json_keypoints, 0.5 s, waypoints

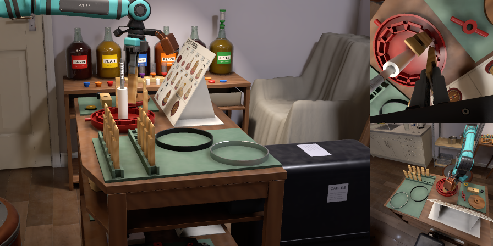R 742 -118 184, -12 -6 -99, 63 77 -13, 7. Camera 155 -1996 594, 37 88 -30, 92 -39 1
{"arm": {"points": [756.7, -110.3, 303.3, 733.8, -128.2, 186.1, 750.6, -107.7, 182.8]}}

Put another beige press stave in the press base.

{"arm": {"points": [755.6, -111.4, 293.7, 735.4, -126.6, 175.9, 748.1, -111.3, 173.5]}}
